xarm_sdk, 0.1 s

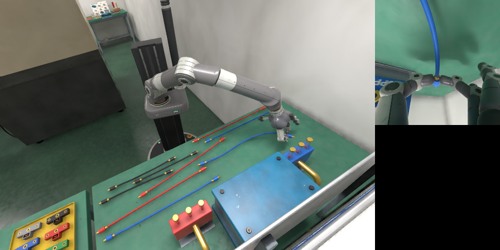R 514 657 71, 21 43 -88, -75 65 13, 10, tips 0 -19 158, 30 101 173, 0 14 160, -30 95 176. Base. Camera 1047 119 811, -72 3 -70, 16 98 -12
arm.set_servo_cartesian([513.9, 657.0, 70.7, 171.4, 27.3, -134.6])
arm.set_gripper_position(57)
arm.move_thumb(0.0, -19.2, 157.7)
arm.move_index(30.3, 101.3, 173.2)
arm.move_middle(0.0, 14.3, 159.8)
arm.move_ring(-30.3, 94.5, 176.4)
base.move(0.0, 0.0, 0.0)

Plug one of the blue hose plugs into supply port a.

arm.set_servo_cartesian([520.5, 637.2, 80.4, 169.2, 26.9, -148.6])
arm.set_gripper_position(0)
arm.move_thumb(0.0, -1.9, 147.3)
arm.move_index(30.3, 94.8, 175.7)
arm.move_middle(0.0, -12.8, 141.1)
arm.move_ring(-30.3, 94.3, 176.5)
